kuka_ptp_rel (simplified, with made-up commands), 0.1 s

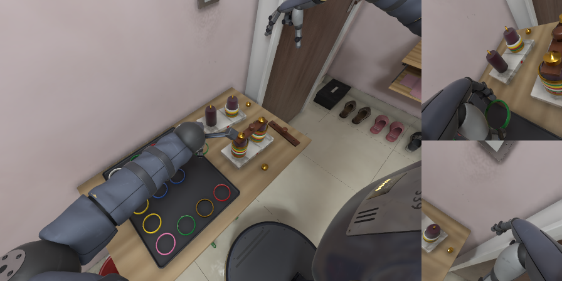R joints 61 69 -43 110 -114 82 -146, 540 -360 323, 0 0 -100, 100 0 0, 96, tips 15 -12 123, 24 105 124, 6 106 125, -10 40 66, -22 39 60. L joints 74 34 -98 107 42 -52 54, 513 33 110, 0 -1 -100, -82 57 -1, 53, tips 15 -11 125, 23 -79 126, 6 -79 126, -10 -41 59, -22 -41 54. Torso joints 752. Base. Camera 209 222 645, 45 -35 -82, -65 -76 -3

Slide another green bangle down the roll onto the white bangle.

R: PTP_REL {A1 0.06, A2 -0.03, A3 0.02, A4 -0.04, A5 0.03, A6 0.06, A7 -0.03}
L: PTP_REL {A1 1.14, A2 -3.92, A3 0.28, A4 -3.17, A5 1.74, A6 -0.99, A7 -0.08}
L: GRIP(38.2)
